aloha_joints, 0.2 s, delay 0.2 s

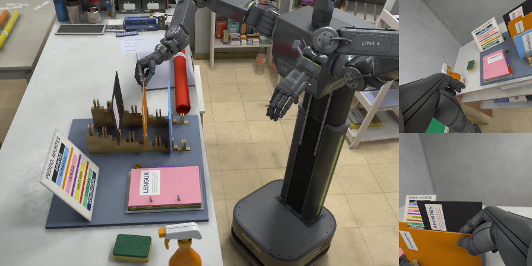R joints 120 63 -123 113 -138 43 -51, 612 -251 189, 50 53 -68, 78 -62 9, 0, tips 13 34 103, 20 42 106, 5 42 105, -8 33 51, -18 33 46. L joints -11 130 38 121 105 -64 55, 444 222 306, 0 0 -100, -100 0 0, 81, tips 13 10 103, 18 -89 104, 3 -90 105, -11 -90 102, -24 -88 86. Torso joints 803. Base. Camera 1166 801 990, -45 -60 -66, -80 59 1
[-0.184, 2.263, 0.669, 2.110, 1.838, -1.114, 0.961, 1.00, 0.013, 0.010, 0.103, 0.018, -0.089, 0.104, 0.003, -0.090, 0.105, -0.011, -0.090, 0.102, -0.024, -0.088, 0.086, 2.089, 1.106, -2.144, 1.969, -2.411, 0.750, -0.887, 0.00, 0.013, 0.034, 0.103, 0.020, 0.042, 0.106, 0.005, 0.042, 0.105, -0.008, 0.033, 0.051, -0.018, 0.033, 0.046, 0.803, 0.000, 0.000, 0.000]

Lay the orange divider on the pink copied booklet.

[-0.184, 2.262, 0.669, 2.111, 1.838, -1.114, 0.961, 1.00, 0.013, 0.010, 0.103, 0.018, -0.089, 0.104, 0.003, -0.090, 0.105, -0.011, -0.090, 0.102, -0.024, -0.088, 0.086, 2.182, 1.106, -2.108, 1.953, -2.254, 0.778, -0.990, 0.00, 0.020, 0.074, 0.074, 0.012, 0.017, 0.091, 0.003, 0.023, 0.090, -0.008, 0.033, 0.049, -0.018, 0.034, 0.044, 0.803, 0.000, 0.000, 0.000]
